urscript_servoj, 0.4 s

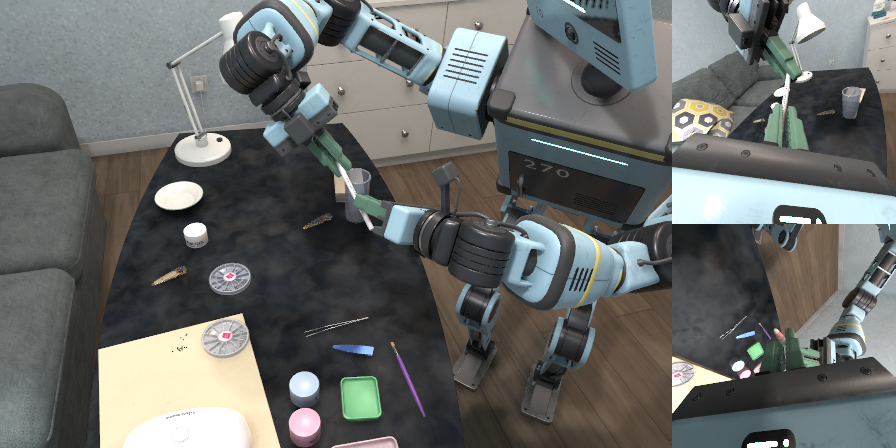R joints -3 130 42 77 -19 92 -16, 522 -313 285, -18 63 -75, -46 62 63, 6. L joints 117 -12 -52 46 -58 65 -94, 567 -243 267, -29 -94 -17, -80 33 -50, 6. Torso joints 240. Camera 1162 55 776, -66 -39 -64, -51 86 0
servoj([-0.0455, 2.2683, 0.7247, 1.3466, -0.3284, 1.6119, -0.2777]) # right
rq_move(240) # right
servoj([2.0371, -0.2170, -0.9082, 0.7958, -1.0197, 1.1320, -1.6379]) # left
rq_move(240) # left
set_torso([0.240])

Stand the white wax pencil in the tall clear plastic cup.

servoj([-0.0422, 2.2700, 0.7197, 1.3465, -0.3356, 1.6087, -0.2686]) # right
rq_move(255) # right
servoj([2.0373, -0.2171, -0.9074, 0.7950, -1.0185, 1.1339, -1.6389]) # left
rq_move(194) # left
